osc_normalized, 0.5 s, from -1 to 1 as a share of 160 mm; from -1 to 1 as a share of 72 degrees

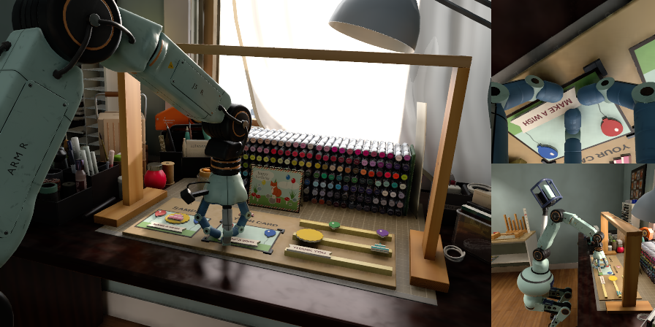R 468 -147 13, 0 0 -100, 88 47 0, 20, tips 0 -20 132, 13 6 130, -17 9 133. Base. Camera -275 -432 408, 91 30 -28, 32 -95 4

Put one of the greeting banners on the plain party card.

[-0.001, -0.001, 0.010, 0.000, 0.000, 0.000, 0.50, 0.000, -0.101, 0.032, 0.080, 0.046, 0.025, -0.093, 0.081, 0.032, 0.000, 0.000, 0.000]
